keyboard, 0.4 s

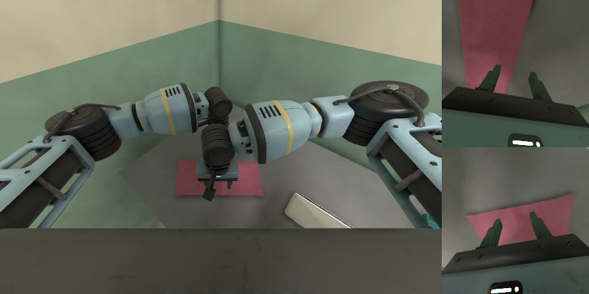R -8 460 204, 0 100 -1, -100 0 -1, 59. L -8 460 361, 1 100 1, -2 0 100, 60. Base. Head 0 52. Camera 572, 0 78 62, 100 0 0

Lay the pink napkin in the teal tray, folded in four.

R> d3 f43 w9 i9 q1 x11 L> d1 f22 s1 k1 x12
